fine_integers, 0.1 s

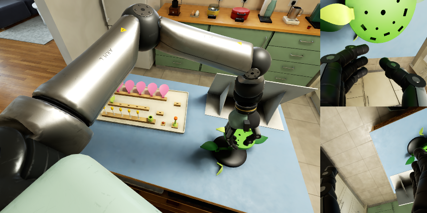R 463 -377 481, 0 0 -100, 0 100 0, 126, tips 0 -75 145, 23 74 147, 0 74 147, -23 74 147. L 525 -41 204, -10 -28 -96, 34 -91 23, 19, tips 0 19 145, 23 -17 146, 0 -18 147, -23 -17 146. Base. Head 34 48. Camera 122 42 716, 56 37 -74, 55 -83 0
46333,-37706,48096,2,-31393,-35,12610,0,-7531,14509,2303,7363,14674,0,7363,14674,-2303,7363,14674,52474,-4053,20359,28321,4858,-2126,1888,0,1898,14483,2303,-1690,14637,0,-1760,14692,-2303,-1693,14648,0,0,0,5851,8334

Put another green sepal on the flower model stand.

46311,-37690,48112,0,-31407,-15,12610,0,-7528,14510,2303,7360,14675,0,7360,14675,-2303,7360,14675,51791,-3994,20569,27290,9890,-1243,1947,0,1963,14476,2303,-1718,14634,0,-1794,14689,-2303,-1702,14645,-12,9,4,5867,8333
